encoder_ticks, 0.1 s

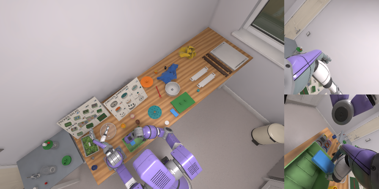R joints 61 12 -40 112 51 -90 -34, 445 54 149, 29 -1 -96, 0 100 -1, 22, tips 15 21 124, 15 71 125, 6 45 63, -11 43 56. L joints 80 9 -11 126 -2 -100 98, 555 150 536, 84 -53 -12, -53 -85 -3, 96, tips 15 12 123, 21 -106 124, 4 -106 125, -13 -107 122. Torso joints 480. Base. Camera 202 -55 1471, 36 -17 -92, -61 -79 -9
2736,2187,1596,3318,2625,1019,1661,22,15,21,124,15,71,125,6,45,63,-11,43,56,2956,2149,1922,3480,2028,906,3168,96,15,12,123,21,-106,124,4,-106,125,-13,-107,122,480,0,0,2048

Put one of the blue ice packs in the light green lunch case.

2754,2185,1561,3311,2623,1043,1686,7,19,59,110,21,33,109,6,44,63,-11,43,56,2956,2149,1923,3480,2029,906,3168,96,15,12,123,21,-106,124,4,-106,125,-13,-107,122,480,0,0,2048
